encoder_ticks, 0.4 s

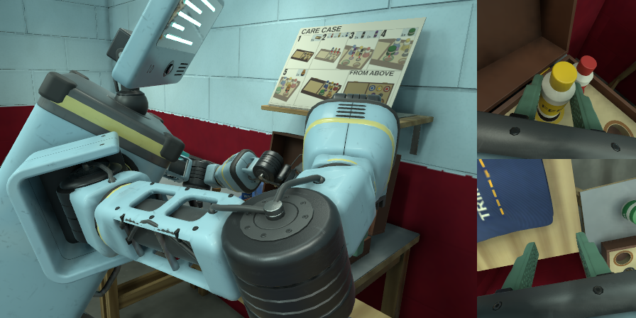R joints 135 66 -83 113 -77 105 -153, 446 -336 204, 1 1 -100, -39 92 0, 51. L joints 88 18 -59 99 -152 63 36, 645 -18 104, 72 -44 -54, -53 -85 0, 36. Torso joints 350. Base. Camera 104 -770 477, 33 91 -25, 94 -33 3
3581,2796,1104,3339,1175,3243,310,51,3053,2255,1374,3172,315,2764,2459,36,350,0,0,2048

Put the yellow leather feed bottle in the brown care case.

3581,2796,1104,3339,1175,3243,310,51,3052,2259,1367,3171,314,2756,2464,29,350,0,0,2048
